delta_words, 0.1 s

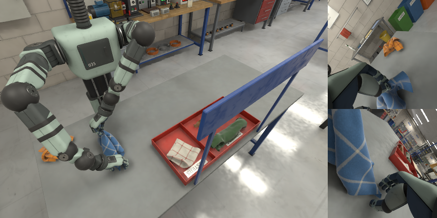R -225 754 351, -1 100 -1, 87 1 50, 38, tips 13 14 105, 18 64 105, 3 64 105, -11 65 102. L -324 664 498, -1 100 -1, 81 1 59, 0, tips 13 -30 105, 17 -42 105, 5 -42 105, -10 -38 102. Base. Camera 770, -1 72 69, 100 1 0

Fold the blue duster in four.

R right 0 close 3t500503500i500498500m500498500r500499500 L right 0t504470485i498516492m499508495r500500500 B500500500
